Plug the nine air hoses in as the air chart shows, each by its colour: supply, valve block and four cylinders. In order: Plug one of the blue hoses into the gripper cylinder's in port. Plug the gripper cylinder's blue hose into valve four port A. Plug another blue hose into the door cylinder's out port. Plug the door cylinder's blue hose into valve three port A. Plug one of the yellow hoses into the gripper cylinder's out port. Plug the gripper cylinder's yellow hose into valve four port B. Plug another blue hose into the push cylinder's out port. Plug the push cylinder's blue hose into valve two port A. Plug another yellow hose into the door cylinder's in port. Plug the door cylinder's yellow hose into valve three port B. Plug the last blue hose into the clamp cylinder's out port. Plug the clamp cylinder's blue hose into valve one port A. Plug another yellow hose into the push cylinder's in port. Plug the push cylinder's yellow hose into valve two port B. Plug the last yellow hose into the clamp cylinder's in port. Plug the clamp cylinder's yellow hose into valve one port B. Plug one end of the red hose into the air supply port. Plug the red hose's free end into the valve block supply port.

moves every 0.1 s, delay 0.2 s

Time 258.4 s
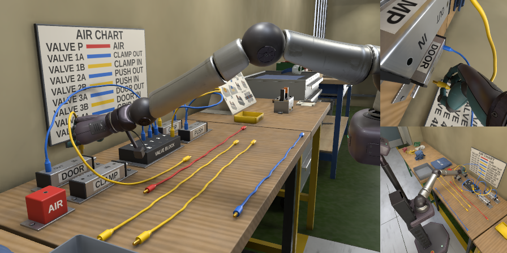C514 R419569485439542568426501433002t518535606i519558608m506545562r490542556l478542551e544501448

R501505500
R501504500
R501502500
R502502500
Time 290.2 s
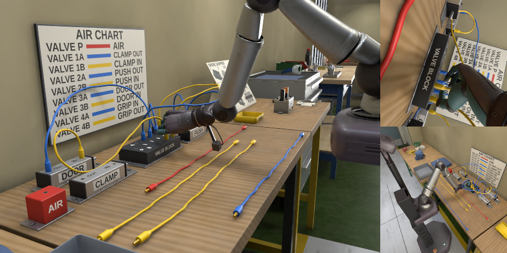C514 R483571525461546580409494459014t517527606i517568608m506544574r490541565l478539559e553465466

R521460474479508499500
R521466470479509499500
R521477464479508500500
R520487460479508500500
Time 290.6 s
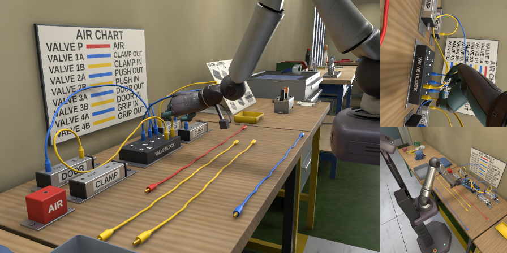C514 R489559517467561572406487468014t517527606i517568608m506544574r490540566l479539559e566452465

R519496457478508499500
R517500456478508499500
R517502456479508499500
R517502455479508500500
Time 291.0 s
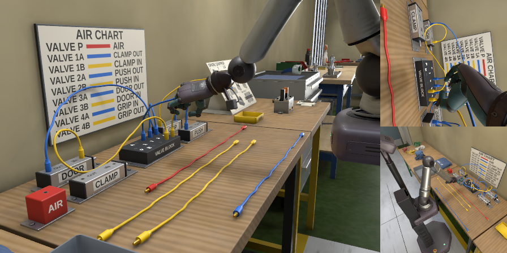C514 R497554500474580554403480483014t517527606i517568608m506544574r490540566l479539559e582442461

R517500455479509500500
R518500455479509500500
R517498455479508499500
R518499456479508499500
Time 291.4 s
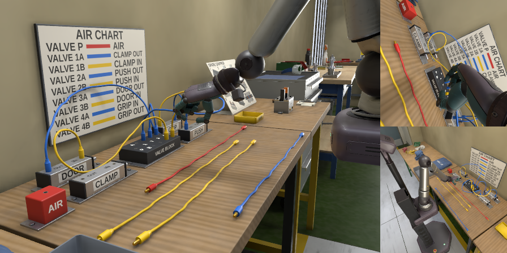C514 R502555485479590537402478497014t517527606i517568608m506544574r490540566l479539559e587440459

R518498456478508500500
R518499456478508500500
R518500456479508500500
R518503456479508499500
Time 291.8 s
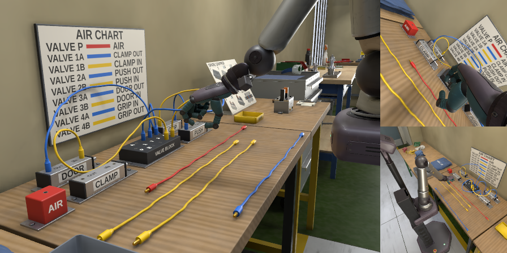C514 R508556468482597515403480513014t517527606i517568608m506544574r490540566l479539559e593437457

R517507456479508499500
R517512458478508499500
R517517459478508500500
R516521461479508500500
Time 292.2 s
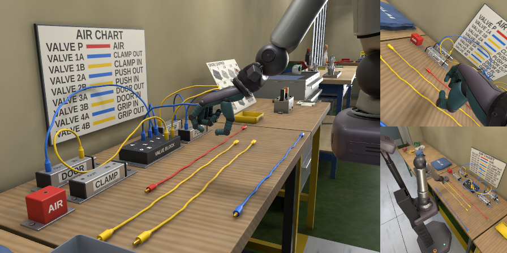C514 R514557451482598491405485527014t517527606i517568608m506544574r490540566l479539559e597436458

R515522464480507500500
R513520468482506500500
R511515475486505500500
R508511482490504500500
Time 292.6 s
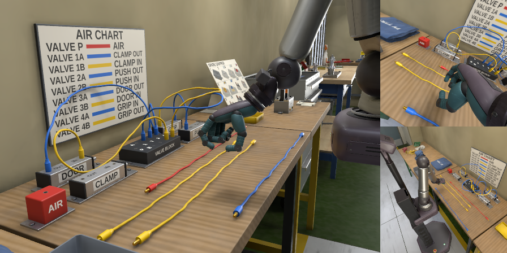C514 R519563436480593469408494539014t517527606i517568608m506544574r490540566l479539559e589439460

R506506490494502500500
hold
hold
hold
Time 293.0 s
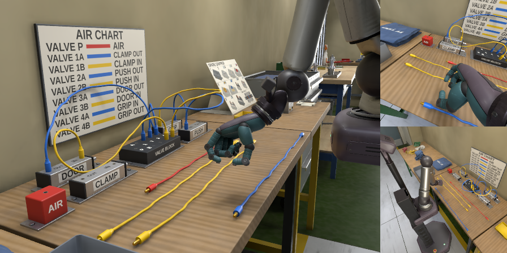C514 R521568428479588457410500544014t517527606i517568608m506544574r490540566l479539559e582442461

hold
hold
R500500501
hold
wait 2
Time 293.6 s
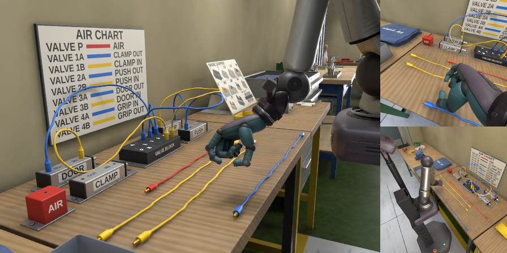C514 R522568428479587456410500544014t517527606i517568608m506544574r490540566l479539559e581442461

hold
B497500500
B486500500
B475500500
R504499499 B473500501
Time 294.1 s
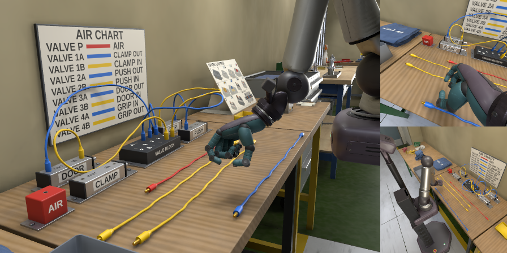C514 R522568428479587456410500544014t517527606i517568608m506544574r490540566l479539559e581442461

B483501501
hold
hold
hold
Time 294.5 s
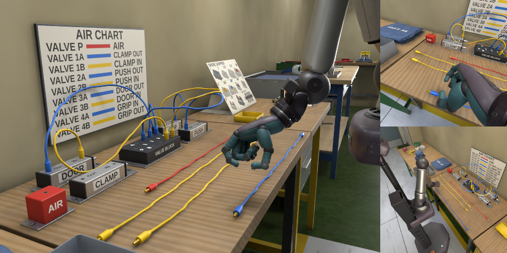C514 R531568423478587456410500544014t517527606i517568608m506544574r490540566l479539559e589442456

hold
hold
hold
hold
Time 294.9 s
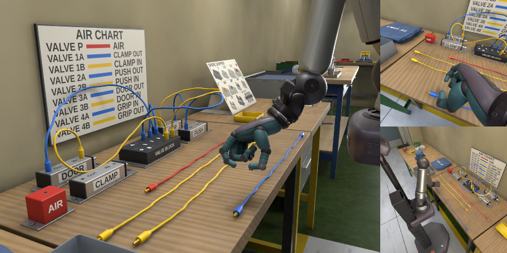C514 R530568424479587456410500544014t517527606i517568608m506544574r490540566l479539559e589442457

R501507501
R502515501
R502522501
R501524500
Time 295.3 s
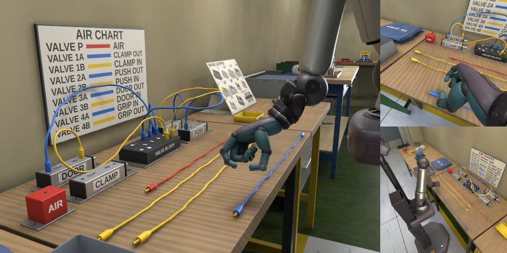C514 R530570424479587456410500544014t517527606i517568608m506544574r490540566l479539559e588443457

R501522500
R501517501
R502509501
hold
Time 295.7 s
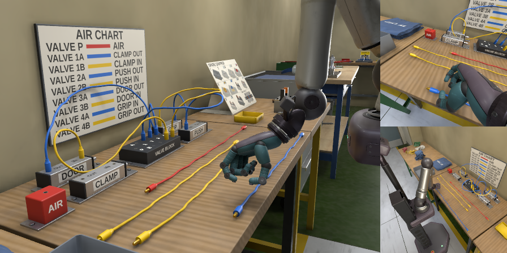C514 R530578423479587456410500544014t517527606i517568608m506544574r490540566l479539559e578449457

hold
hold
R499504497t500501500i500499500
R496509493t501504499i501496498r500500499
R494514489t500502500i500497500r500501500
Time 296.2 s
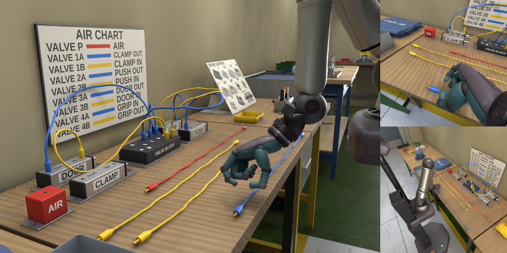C514 R530580424479587456410500544014t517527606i517568608m506544574r490540566l479539559e575451457

R494516488501499500500t501505498i501495498m500500499r500500499l500500499
R495516489t500499501i500500501m500500501r500500501l500500501
R496515491t501503499i501496499m500500499r500500499l500500499
R496514495t500498501i500502501m500500501r500500501l500500501
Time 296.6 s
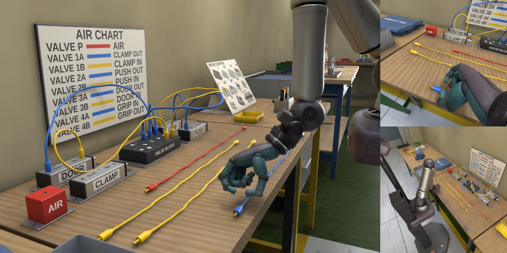C514 R528584420479587456410500544009t517530606i518564607m507544574r490540566l479539559e570455455

R497512499
R497510502
R496507503
R497505502
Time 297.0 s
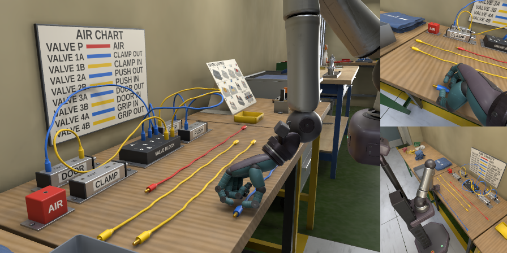C514 R526590418479588457410500543010t518529606i518565607m507543574r490540566l478539560e564462453

R499504501
hold
R501501501
hold
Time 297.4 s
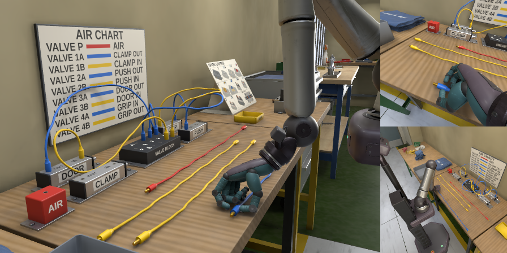C514 R525592419479588457410500543011t518529606i518565608m507543574r490540566l478539560e562463453

hold
hold
hold
hold
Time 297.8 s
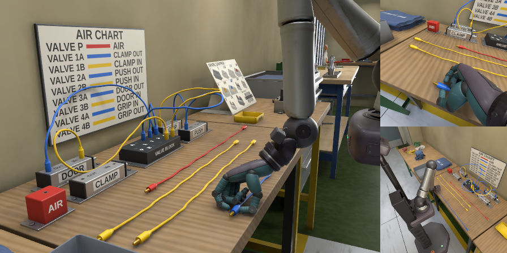C514 R525592419479588457410500543011t518529606i518565608m507543574r490540566l478539560e562464453

R501500500
R501501500499499500500
R501502500
hold
hold
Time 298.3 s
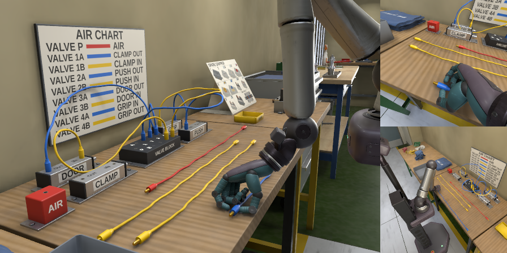C514 R525592419479588457410500543010t518529606i518565608m507543574r490540566l478539560e562464454

Rt499500501i499500501
hold
Rt499505501i500495501
hold
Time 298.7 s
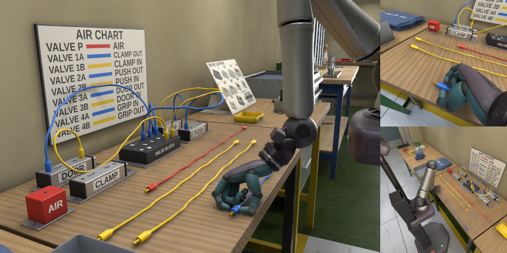C514 R525592419479587456409500542010t518529606i518565607m507543574r490540566l478539560e562464454

Rt500504500i501495500
Rt500498500i501495500
Ri500497500
Rt500504498i501495497m500500499r500500498l501500499
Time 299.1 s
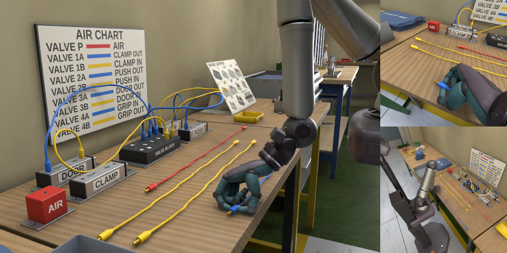C514 R525592419479587456409500542005t518532606i518561608m507543574r490540566l478539560e562464454

Rt501512495i502490494m500500497r500500497l501500497
Rt501517492i503486491r500500497
Rt501515493i502487493m500500497r500500497l501500497
Rt501516492i503485492m500500497r500500497
